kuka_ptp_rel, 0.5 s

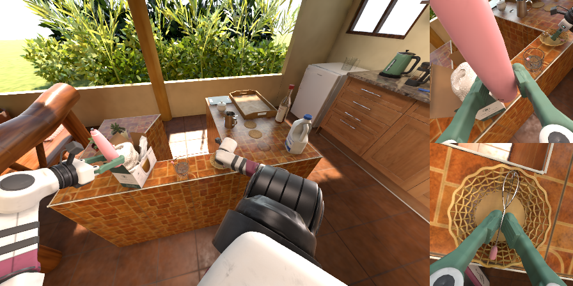R joints -7 46 92 27 -68 49, 362 -559 31, 30 -30 -91, -71 -71 0, 1. L joints 62 -6 42 -117 67 113, 569 -163 290, 15 -89 -42, -98 -17 0, 32. Torso joints 755. Camera 96 -71 660, 40 -63 -67, -84 -54 0

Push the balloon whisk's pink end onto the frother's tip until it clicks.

R: PTP_REL {A1 -9.11, A2 13.42, A3 13.24, A4 12.26, A5 9.42, A6 3.31}
R: GRIP(0.0)
L: PTP_REL {A1 0.03, A2 0.04, A3 -0.12, A4 0.09, A5 -0.01, A6 -0.09}
L: GRIP(0.0)
